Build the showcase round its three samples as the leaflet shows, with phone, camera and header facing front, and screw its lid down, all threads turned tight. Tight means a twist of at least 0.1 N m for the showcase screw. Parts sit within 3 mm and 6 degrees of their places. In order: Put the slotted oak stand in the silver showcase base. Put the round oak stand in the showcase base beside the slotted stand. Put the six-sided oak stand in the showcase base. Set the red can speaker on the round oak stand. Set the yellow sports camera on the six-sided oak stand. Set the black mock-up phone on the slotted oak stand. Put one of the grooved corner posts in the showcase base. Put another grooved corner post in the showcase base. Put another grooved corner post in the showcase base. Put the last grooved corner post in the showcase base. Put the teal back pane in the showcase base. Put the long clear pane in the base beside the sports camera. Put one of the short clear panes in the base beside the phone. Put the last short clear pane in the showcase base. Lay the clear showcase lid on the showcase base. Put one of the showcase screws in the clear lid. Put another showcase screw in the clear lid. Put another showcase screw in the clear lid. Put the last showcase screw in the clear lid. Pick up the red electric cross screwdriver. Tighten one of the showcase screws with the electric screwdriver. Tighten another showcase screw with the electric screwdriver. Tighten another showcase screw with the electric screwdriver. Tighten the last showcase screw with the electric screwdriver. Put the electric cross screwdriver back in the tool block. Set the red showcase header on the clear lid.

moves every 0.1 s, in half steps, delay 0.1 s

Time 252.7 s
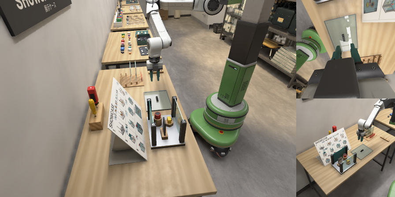C538 R502644490500600499401500490031e506540563

R454502600e529482568
R454504600e529482560
R454502600
R456504599
R454504600
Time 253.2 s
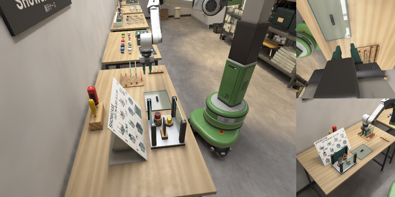C538 R490645517500600500401500490031e514535581

R453502598e532502548
R453502598e536514553
R456502599
R454502600
R454504597
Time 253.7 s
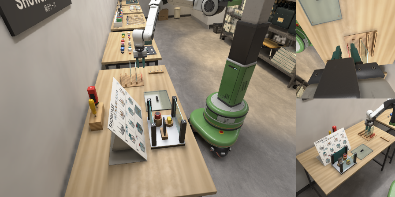C538 R477646544500600499401500490031e523536595

R457504593e518506521
R460504588e513504515
R468502568
R480500544
R489498523
